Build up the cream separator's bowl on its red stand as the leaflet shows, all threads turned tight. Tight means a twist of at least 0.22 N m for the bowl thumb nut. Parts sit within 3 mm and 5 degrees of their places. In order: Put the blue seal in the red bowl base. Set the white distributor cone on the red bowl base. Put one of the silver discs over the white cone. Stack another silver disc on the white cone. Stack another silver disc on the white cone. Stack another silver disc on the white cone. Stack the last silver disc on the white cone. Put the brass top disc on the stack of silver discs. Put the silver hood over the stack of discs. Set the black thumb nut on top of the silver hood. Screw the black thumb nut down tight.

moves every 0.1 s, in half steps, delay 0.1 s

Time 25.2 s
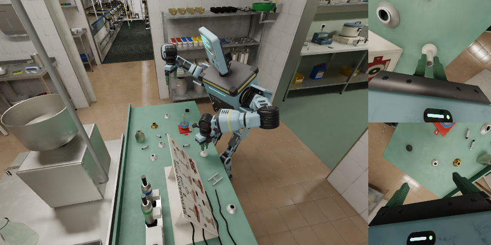C538 R474642551496600497461496408110e466620622 L526701442500600500584500555018e597627420

L466448570500508500500
L458450580500508500500
L458450580500508500500
L460448582500510500500e445466538
L460450582500510500500e442466543
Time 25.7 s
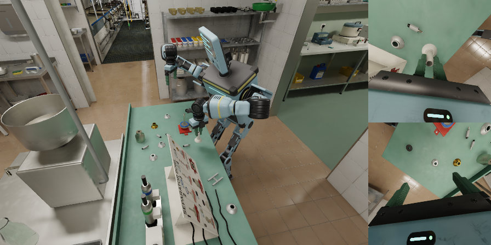C538 R474642551496600497461496408110e466620622 L516687462500600500588500548018e584618428

L460450582500508500500e445468546
L458450580500508500500e446472548
L458450580500510500500e447474552
L458450580501510501500e449474556
L460452582501508501500
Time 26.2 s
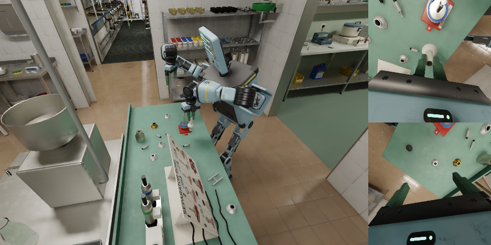C538 R474642551496600497461496408110e466620622 L505673484500600499592500540018e569611442

L463454576500508500500
L470470561500506500500
L480486539500504500500
L490496518
hold
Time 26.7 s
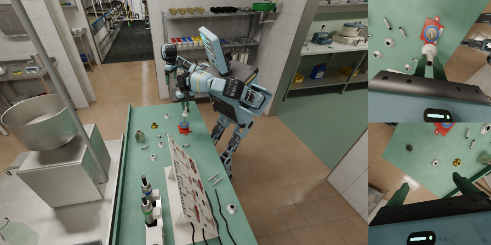C538 R474642552496600497461496408110e466620622 L498667498500600499594500535018e560608453

L500500500
hold
hold
L494502517
L490506532
L488508537
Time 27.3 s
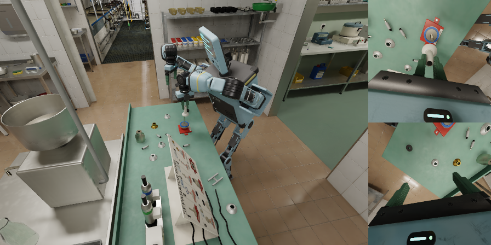C538 R474642551496600497461496408110e466620622 L497667501500600499593500535018e558609455

L491508528
L496516516
L500526506e496504501
L500536500e497506497
L501540499
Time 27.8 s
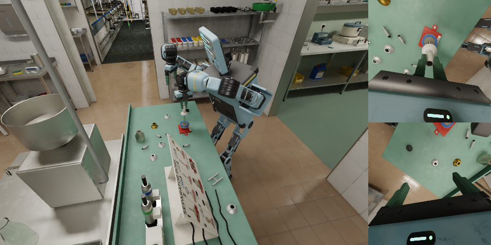C538 R474642551496600497461496408110e467620622 L496671505500600500593500536018e555610457

L501552499
L500562500
L500570500
L503568500
L503554500
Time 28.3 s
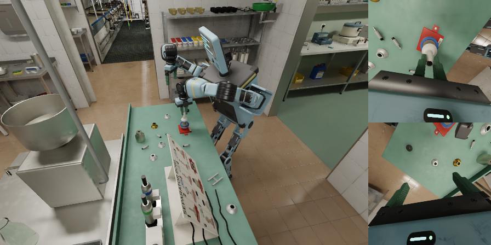C538 R474642551496600497461496408110e466620622 L496687505500600500593500536018e552617456

L501534499
L501516499
L501506499
hold
hold
R494526497500502500460 L501500499500500500522
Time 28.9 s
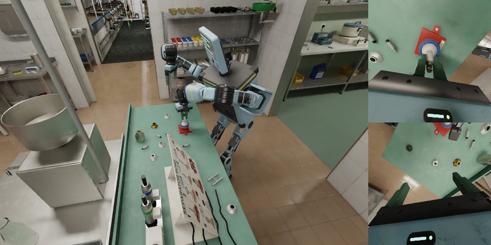C538 R474642552496600497461496408110e466620622 L496694506500600499593500536018e551619456

R489554494501504499500 L501496499
R483580491501506499500 L500470500e510482501
R480592489501506499500 L500444494500500500531e517472500
R479598490501506499500 L510436470e531470483
R477598489500506497500 L522450442e546478461
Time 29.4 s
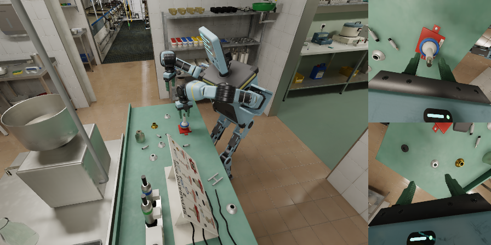C538 R470660549497600498457497410070e463629624 L496686504500600499593500536062e554614454

R479600487500506497500 L532476418e554490444
R480598486501506499500 L536504405e558506434
R479598487501508499500 L537516398e561512434
R480600489501508499500 L539518397501498499500e564516437
R479598490501506499500 L537516398e564514445
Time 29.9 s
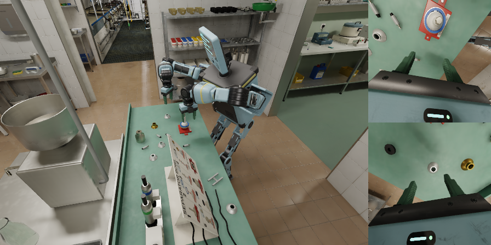C538 R464686546499600500451499413070e460639623 L505683481500600500593500536071e570615438

R480592489500506500500 L539518400e564520448
R486574491500504500500 L539516400e565522452
R493550496 L539516400500498500500e565522458
R499526499 L539516397
R500508500 L539516400
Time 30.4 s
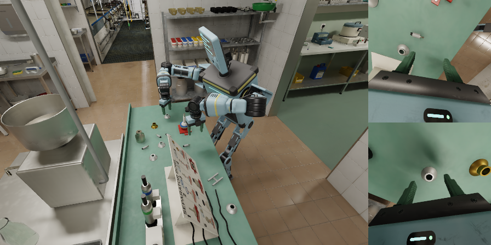C538 R460706544500600500448500415070e459646620 L515688454500600501593500537071e588621425

L539518400499498499500
L537516398e554524478
L537516398e550522482
L537516398e550520485
L536516400499498501500e544520488
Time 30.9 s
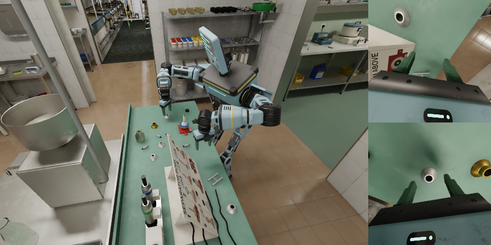C538 R460706544500600500448500415070e459646621 L527693424500600500593500538071e603628419

L539516400e537522489
L539516400e533524490
L537516398e524520493
L537518398499498499500e517520494
L537516401e510516496
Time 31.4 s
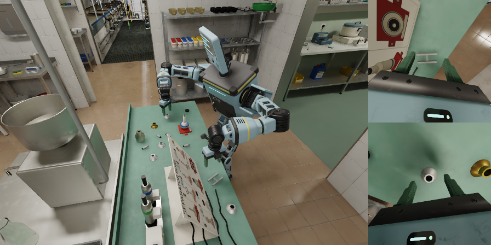C538 R460706544500600500448500415070e459646621 L536697399500600500592500539071e611634417

L537516401
L537516398
L537518398500498500500
L537516398
L535516407
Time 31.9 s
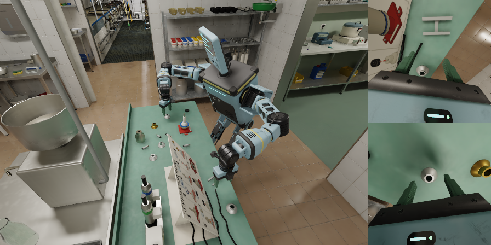C538 R460706544500600500448500415070e459646621 L546701372500600501592500540071e608640416

L532514413
L525518431
L516524453
L507520476
L503508492
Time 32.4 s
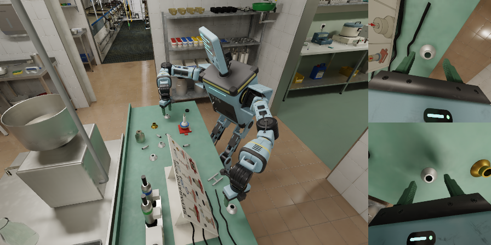C538 R460706544500600500448500415070e459646620 L553706354500600501592500540071e598647416

hold
hold
hold
R496514507
R494526511
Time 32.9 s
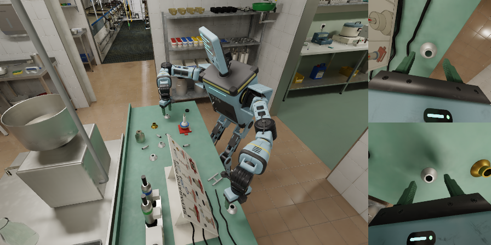C538 R460707544500600500448500415070e459646621 L553707353500600500592500540071e598647416

R496534510
R497534503
R500534500
R500532500
R500524500
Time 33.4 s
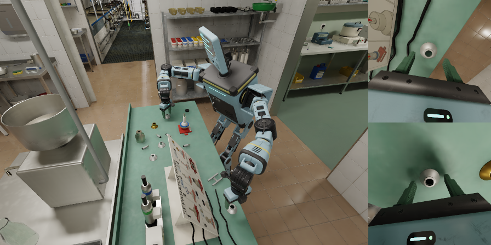C538 R459716545500600500448500415070e459650621 L553707353500600500592500540071e598647416

R500516500
R500508500
hold
hold
R500504500501500499460
R500504500501500499460
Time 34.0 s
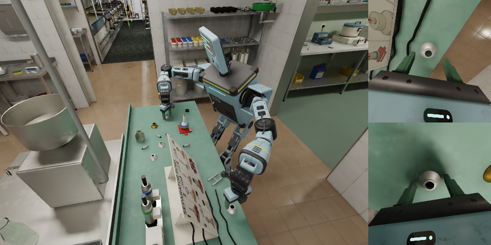C538 R459718545500600500448499415068e459651621 L553707353500600500592500540071e598647416

R501504501501500499460
R503504503501500499460
R501504501500500500490
R501504501501500499490e500494500
R500504503501500499490
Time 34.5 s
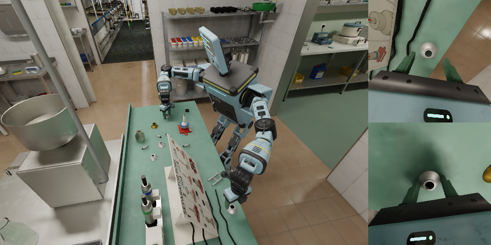C538 R459718545500600500448500415053e459651621 L553707353500600500592500540071e598647416

hold
hold
hold
hold
R504478496
R511450489500498500500
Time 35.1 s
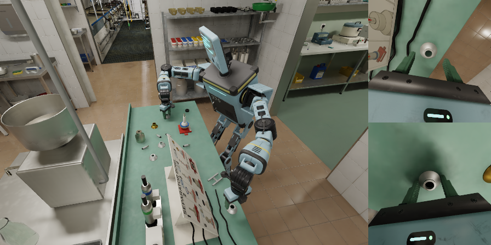C538 R460715545500600500448500415053e459650621 L553707353500600500592500540071e598647416

R529432466500490500500
R547432448500482500500 L500500500
R554432438500480500500e492460435
R554434438500482500500e496456428
R554434441500482500500
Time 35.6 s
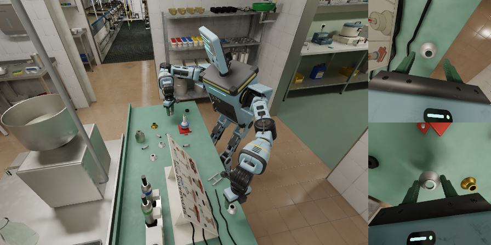C538 R471699532500600500460500408053e457641608 L553707353500600500592500540071e598647416

R554432438500480500500
R554434438499480499500
R554434438499480499500
R553434440500480500500
R554438441500480500500e525456425
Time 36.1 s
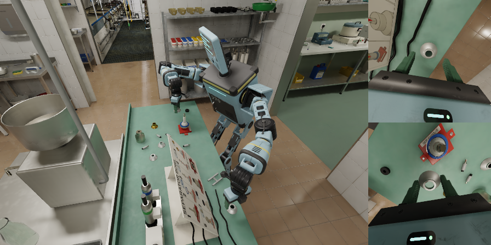C538 R486681516500600500478500402053e460631588 L553706353500600500592500540071e598647416

R553464442500480500500
R546494449500480500500
R527522470499486499500
R509532489499494499500
R500526500
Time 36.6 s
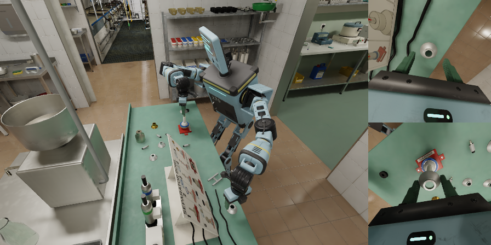C538 R495680506500600500492500400053e463629576 L553707353500600500592500540071e598647416

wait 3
R500500500
hold
hold
R501512499
R501524499
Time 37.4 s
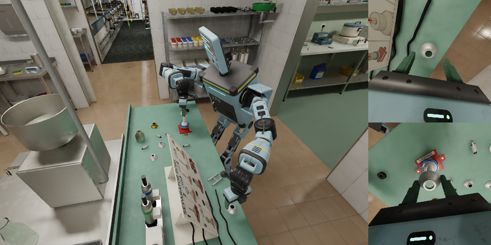C538 R495682506500600500492500400053e463630576 L553706353500600500592500540071e598647416

R500526500
R501518501
R501510501
hold
hold
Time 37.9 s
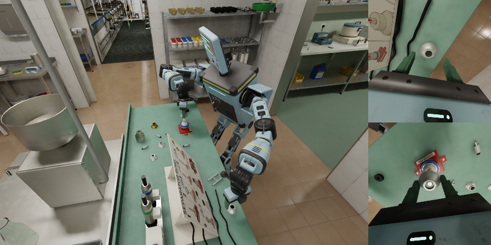C538 R495686506500600500492500400053e462633575 L553706353500600500592500540071e598647416

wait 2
R500518500
R500534500
R500536500
R499526499
R500524500499500496500
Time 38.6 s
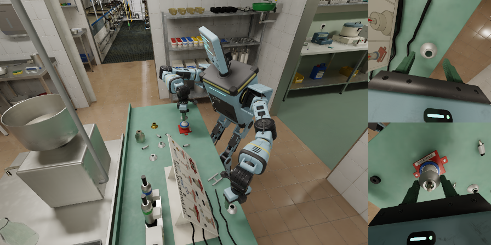C538 R495693506500600500492500400053e461636575 L553706353500600500592500540071e598647416

R501524501499500487500
R500522500497500477500e490524518
R500520500497500472500
R499522501499500467500
R499524501497500466500
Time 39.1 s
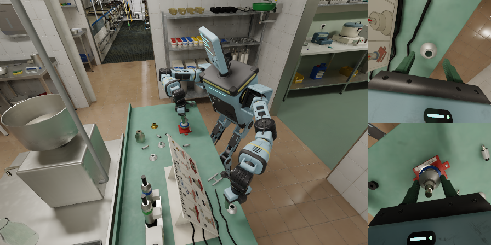C538 R496698506521598498492500400053e459644579 L553706353500600500592500540071e598647416

R499522501497500472500
R499520501499500479500
R499520501499500487500
R499520501
R499514501
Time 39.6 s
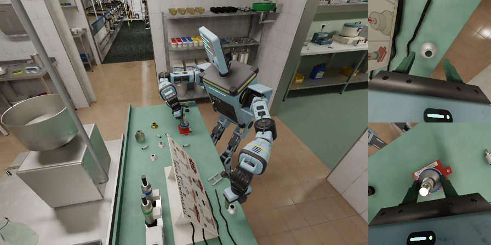C538 R496704506537593496492499400053e457652583 L553706353500600500592500540071e598647416

hold
hold
L497522500
L494542500
L496546499
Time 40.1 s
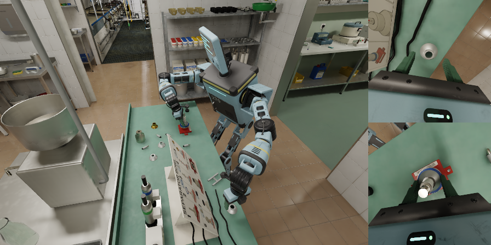C538 R496705506537593496492499400053e457653583 L553711353500600500592500540071e597649416

L499538499
L500532500
L500524500
L500514500
hold
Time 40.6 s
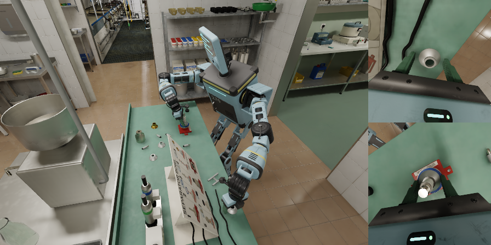C538 R496705506537593496492499400053e457653583 L553718353500600500592500540070e596653416

hold
L500504500500498497460
L500504500500498497460
L501504501501500499460
L504504501501500499460
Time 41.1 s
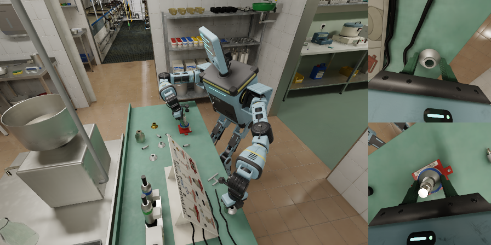C538 R496705506537593496492499400053e457653583 L552718353499600500591501541052e595653416

L504504501501500499490
L503504500500500497490
L503504500500500497490
hold
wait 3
R500500500500500500513 L500482511
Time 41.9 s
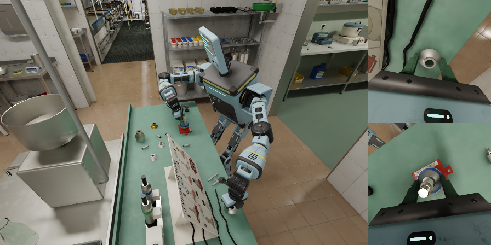C538 R496705506537593496492499400053e457653583 L552718353500600500591500541052e595653416

R500496500 L494460525e530458496
R500474500 L481454549
R500450500 L471466576501502501500
R500426500 L468474590
R499406499e504452499 L464474597
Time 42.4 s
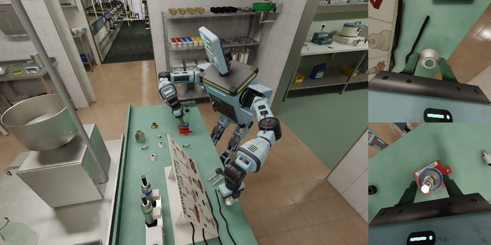C538 R496697506537593496492499400066e458648583 L548710366500600500592500540052e607642415

R494398506501500501500e506446503 L463474599
R486406517e506446511 L463474599
R469436542501500504500e498466541 L463474599
R451472570501500507500 L464476600500502500500
R440490590500500508500 L461472603
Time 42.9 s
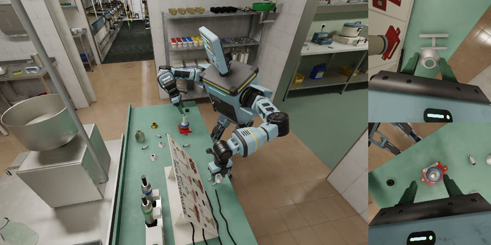C538 R491675512534594497492500400066e458638591 L538703392500600500592500540052e610636416

R437494593500500508500 L461472600503502500500
R439494592503500509500 L463472599e474476508
R437496590503500509500e508500588 L463474599e469470511
R436494591501500510500 L463474599500502500500e462472512
R439494592501500510500 L463474599e459470515
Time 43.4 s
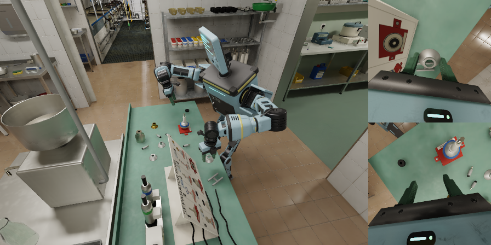C538 R473673539526597497492499400066e459639616 L527695422500600500592500538052e603629419

R439496592503500509500 L463476599
R439494589503500509500 L463474599
R446494579501500507500 L463474599
R457496562501500504500 L463474599501502501500e445470529
R474498537501500504500 L463474599
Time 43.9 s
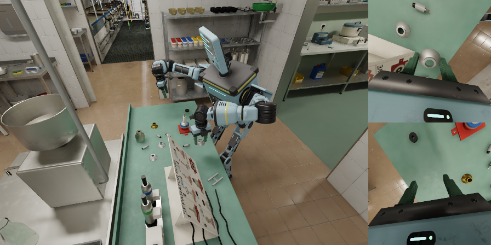C538 R459672560520598498492499400066e464642634 L518689446500600500593500538052e589621425

L463474599
R499500501 L464474597
L463474599500502500500e437472548
L461472597e437472553
L463472599e440476556
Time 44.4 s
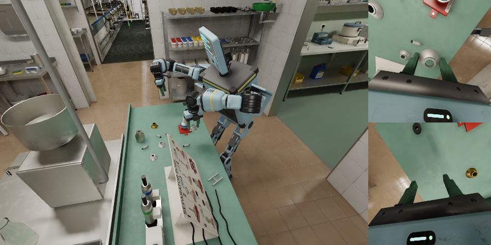C538 R457672563518598498492500400066e464642635 L507681475500600499593500536052e573614437

L463474599e440482559
L463476599e442486563
L463482596501502501500e444488566
L467494592e449494565
L477512565
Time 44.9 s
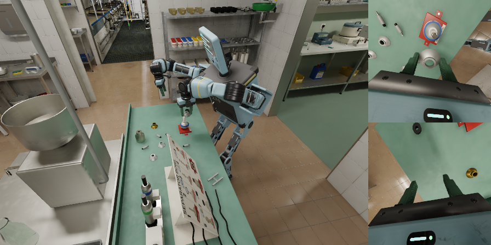C538 R457672563518598498492500400066e464642635 L498676499500600500593500536052e557610454

L488532531
L496530507
hold
hold
hold
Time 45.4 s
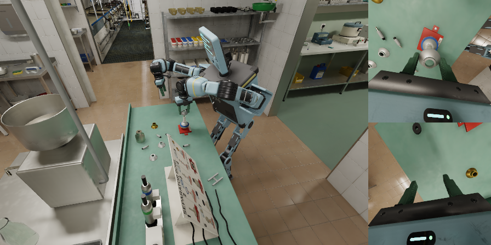C538 R457672563518598498492500400066e464643635 L496681505499600500593500536052e554613456

hold
hold
L501520499
L501540499
L501550499
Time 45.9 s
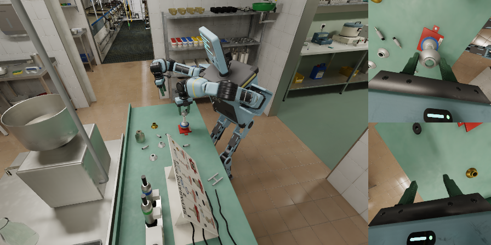C538 R457672563518598498492500400066e464643635 L496685505500600500593500536052e553614456

L500546500
L501538501
L501530501
L501538501
L501548499e489518503
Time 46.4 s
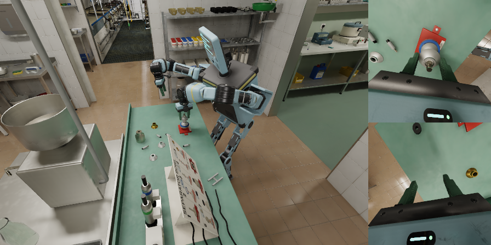C538 R457672563518598498492500400066e464643635 L496696506499600500593501536052e551619455

L501544499e490514504
L501530499
hold
hold
L500500500
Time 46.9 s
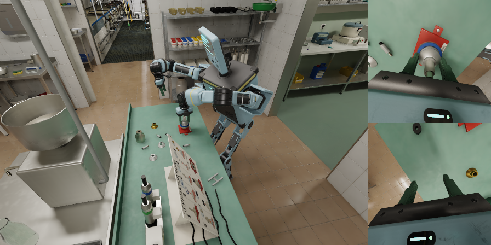C538 R457672563518598498492500400066e464643635 L496702505499600500593501536052e549622456

hold
L500500500501500499514
hold
L500500500
hold
L500496500
L500470500
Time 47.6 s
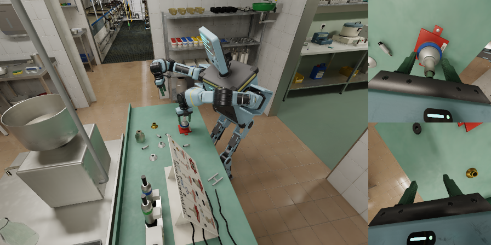C538 R457672563518598498492500400066e464643635 L496702505500600501593500536066e549622455

R500502494500500500504 L500440500
R500508472500506500500 L501414493
R500518443500512500500 L506404483
R501526418501518501500e478492438 L516420453e544460476
R501532401501522501500e476490425 L529446424e557472455
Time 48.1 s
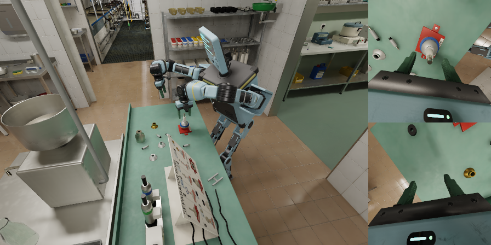C538 R457675555518598497486500401070e461642626 L497683503500600501593500535066e557613453

R501534395500524503500 L539470406499500499500
R501534395499524501500 L540484401
R498534395499522501500 L540488398
R498534395499522501500 L539490397
R501534395500524503500 L539492397e570508451
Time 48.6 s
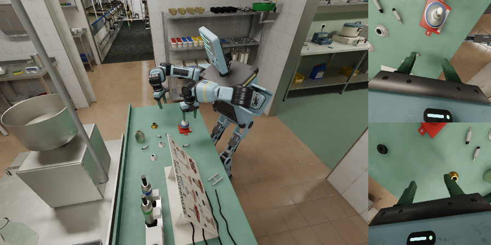C538 R456684527516598494465500406070e457643603 L507676477500600500593500535066e574613436

R501534395500524503500 L540492398e568508458
R499532397500524503500 L540490398e571510461
R498534395499524501500 L540490398
R498534395500524500500 L540488398
R499534397501522501500e529510398 L539490403
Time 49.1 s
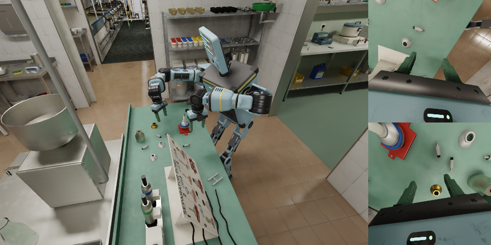C538 R456693496514599492443501418070e459645577 L519673447500600500594500535066e593617426

R499534397500522503500e537506398 L532492418
R499532400500524503500 L524494439
R498528407500522503500 L512496469
R498530415501520501500 L503502489
R499530431500516503500
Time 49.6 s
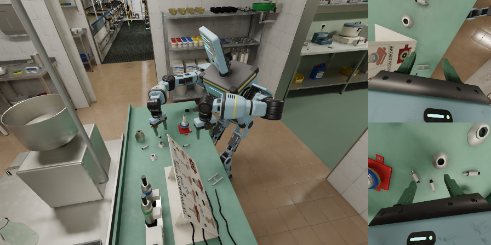C538 R456701472511599490429501430070e473649549 L524672434500600500594500535066e600620423

R500530452499510501500
R499524473499506501500
R497512489
hold
R499500501500500500500
